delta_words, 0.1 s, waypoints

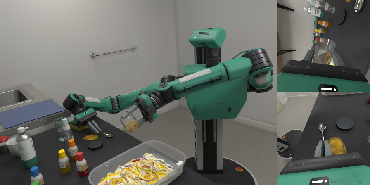R -251 465 938, 63 63 -45, -58 -1 -82, 7. L -79 358 776, -80 37 -46, 32 93 19, 57. Camera 480, -3 29 96, 99 10 0

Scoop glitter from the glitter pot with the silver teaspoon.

R up 10 tipaway 0 close 7 L right 0 tipaway 0 close 17
